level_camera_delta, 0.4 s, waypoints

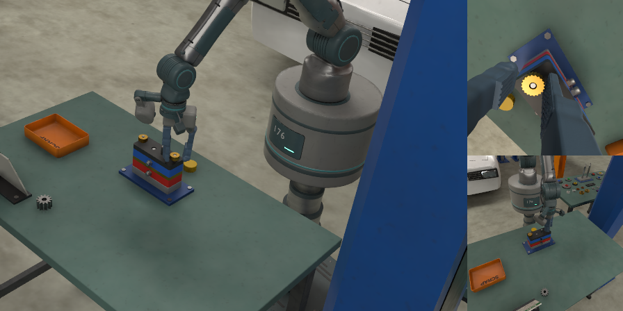R -42 1046 1510, 0 100 0, -100 0 -2, 34. Base. Camera 1170, 7 56 83, 99 -12 0

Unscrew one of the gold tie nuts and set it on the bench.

R504502510500583500500
